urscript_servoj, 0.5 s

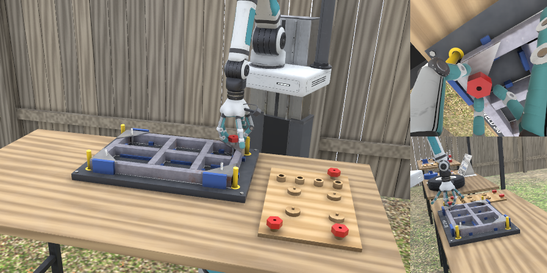R joints -9 23 141 1 16 70, 378 54 71, 0 0 -100, 48 -88 0, 50, tips 0 -33 146, 111 -36 131, 19 26 146, -19 27 146, -108 -35 134. Torso joints 796. Base. Camera 1562 786 597, -76 -55 -35, -59 80 2
servoj([-0.1628, 0.3946, 2.4644, 0.0150, 0.2845, 1.2145])
rq_move(175)
set_thumb([0.000, -0.033, 0.146])
set_index([0.111, -0.036, 0.131])
set_middle([0.019, 0.026, 0.146])
set_ring([-0.019, 0.027, 0.146])
set_little([-0.108, -0.035, 0.134])
set_torso([0.796])
set_base([0.000, 0.000, 0.0000])

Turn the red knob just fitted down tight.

servoj([-0.1685, 0.3934, 2.4627, -0.0129, 0.2895, 0.1857])
set_index([0.112, -0.036, 0.129])
set_middle([0.019, 0.026, 0.147])
set_little([-0.112, -0.036, 0.130])
set_base([0.000, 0.000, 0.0001])
